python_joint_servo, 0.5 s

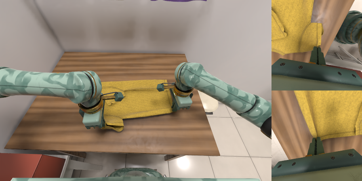R joints 55 39 -59 112 111 -132 15, 420 -183 71, -11 -2 -99, 99 9 -11, 4. L joints 86 41 -94 132 112 -105 40, 331 134 120, -11 -1 -99, -99 -9 11, 2. Torso joints 257. Base. Head 0 54. Camera 173 0 561, 58 0 -81, 0 -100 0
right.servo_j([0.964, 0.672, -1.027, 1.960, 1.938, -2.310, 0.263])
right.gripper.move(0.004)
left.servo_j([1.508, 0.714, -1.638, 2.309, 1.951, -1.834, 0.702])
left.gripper.move(0.002)
torso.move(0.257)
base.move(0.000, 0.000, 0.000)
head.move(0.002, 0.951)

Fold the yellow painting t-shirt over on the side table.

right.servo_j([1.102, 0.620, -1.104, 1.781, 2.154, -2.378, 0.270])
right.gripper.move(0.002)
left.servo_j([1.602, 0.701, -1.580, 2.088, 2.247, -1.876, 0.503])
